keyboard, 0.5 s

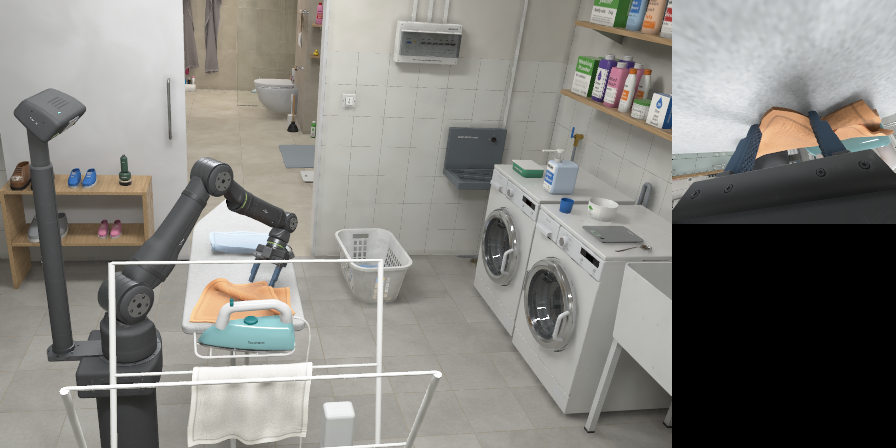R -183 1031 1862, -28 77 -58, 90 0 -44, 68. Camera 1928, 3 39 92, 100 -7 0

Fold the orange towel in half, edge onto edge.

> x20
